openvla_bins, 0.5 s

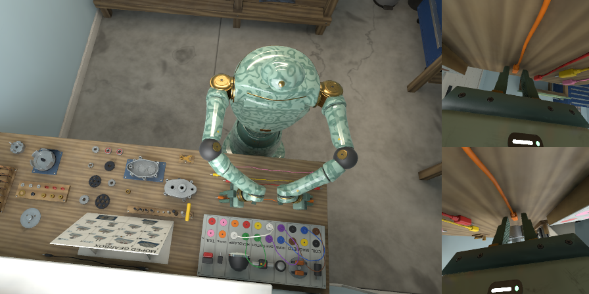R 6 246 1460, -71 22 67, -3 94 -34, 26. L 432 260 1457, 70 27 66, 5 -94 33, 26. Base. Camera 1477, 1 -34 -94

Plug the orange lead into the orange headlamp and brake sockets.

127 129 131 128 128 128 0 129 129 131 128 129 128 0 128 128 128
